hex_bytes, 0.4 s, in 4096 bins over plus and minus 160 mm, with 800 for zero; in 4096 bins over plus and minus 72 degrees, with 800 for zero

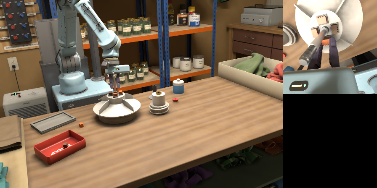R -149 387 1104, 2 94 -34, -100 0 -6, 16. Base. Camera 521, -2 37 93, 100 6 0

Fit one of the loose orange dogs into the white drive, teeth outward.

7D77FC83C800800800E4A800800800
